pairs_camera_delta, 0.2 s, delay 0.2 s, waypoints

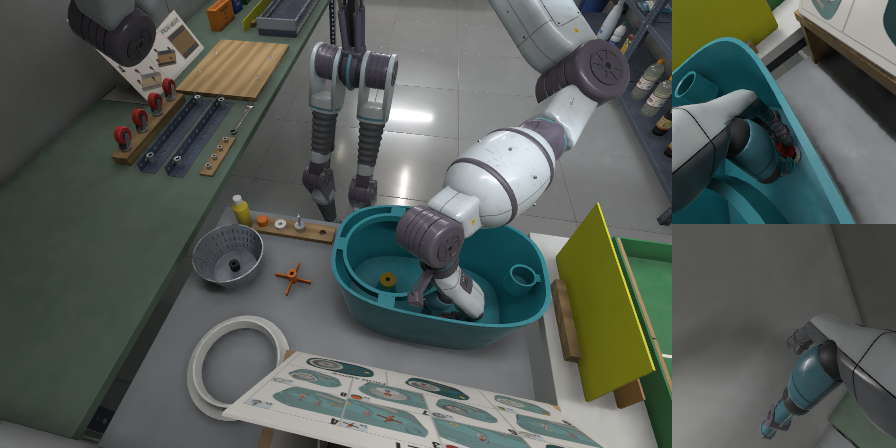R -293 -315 224, 31 93 -20, -92 24 -30, 119, tips 21 -14 152, 30 130 154, 6 130 155. L 213 197 738, -20 57 80, -95 -30 -2, 18, tips 21 -39 153, 34 -78 154, 9 -78 154. Camera 749, -2 -63 -78

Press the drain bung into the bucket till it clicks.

R: position x=+0 y=+0 z=+0 rotation rx=+0.0 ry=-0.2 rz=-0.2 thumb thumb_x=+0 thumb_y=+0 thumb_z=+0 | L: position x=-3 y=+0 z=-1 rotation rx=+0.5 ry=-1.9 rz=+1.5 grip=+1 thumb thumb_x=+0 thumb_y=+0 thumb_z=+0 index index_x=+0 index_y=-1 index_z=+0 middle middle_x=+0 middle_y=-1 middle_z=+0
